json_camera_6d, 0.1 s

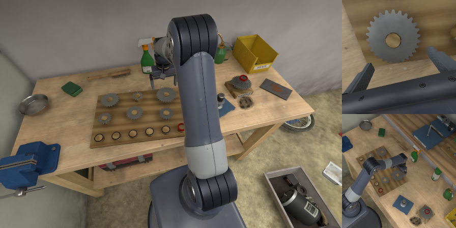R -36 -153 825, -1 57 82, -96 22 -16, 110. Camera 668, 0 -57 -82
{"arm": {"position": [-0.036, -0.153, 0.825], "rotation": [0.274, 0.791, -0.547, -0.962, 0.222, -0.162], "gripper": 0.110}}

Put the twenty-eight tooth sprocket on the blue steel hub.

{"arm": {"position": [-0.034, -0.143, 0.842], "rotation": [0.271, 0.792, -0.547, -0.963, 0.217, -0.162], "gripper": 0.110}}
